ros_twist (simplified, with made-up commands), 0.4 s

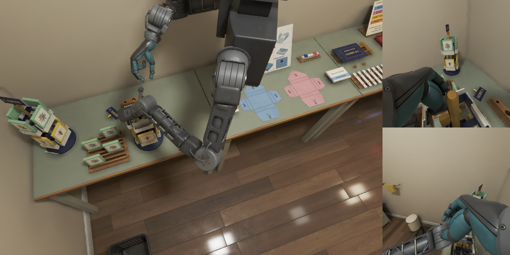R 362 256 616, -28 52 -81, 87 49 1, 19, tips 15 29 124, 23 64 125, 6 64 125, -10 41 66. L 517 273 311, 22 -36 -91, -86 -51 -1, 5, tips 15 -37 124, 23 -57 125, 6 -56 125, -10 -42 57. Base. Camera 56 804 1311, 11 -46 -88, -98 -21 -1

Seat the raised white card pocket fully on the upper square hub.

right_twist: {linear: {x: 0.000, y: 0.000, z: 0.000}, angular: {x: 0.00, y: 0.00, z: 0.00}}
right_gripper: {position: 0.019}
right_thumb: {thumb_x: 0.000, thumb_y: 0.000, thumb_z: 0.000}
right_index: {index_x: 0.000, index_y: 0.000, index_z: 0.000}
right_middle: {middle_x: 0.000, middle_y: 0.000, middle_z: 0.000}
right_ring: {ring_x: 0.000, ring_y: 0.000, ring_z: 0.000}
left_twist: {linear: {x: -0.004, y: 0.004, z: 0.024}, angular: {x: 0.02, y: 0.00, z: 0.00}}
left_gripper: {position: 0.000}
left_thumb: {thumb_x: 0.000, thumb_y: 0.000, thumb_z: 0.000}
left_index: {index_x: 0.000, index_y: 0.000, index_z: 0.000}
left_middle: {middle_x: 0.000, middle_y: 0.000, middle_z: 0.000}
left_ring: {ring_x: 0.000, ring_y: 0.000, ring_z: 0.000}
cmd_vel: {linear: {x: 0.000, y: 0.000}, angular: {z: 0.000}}
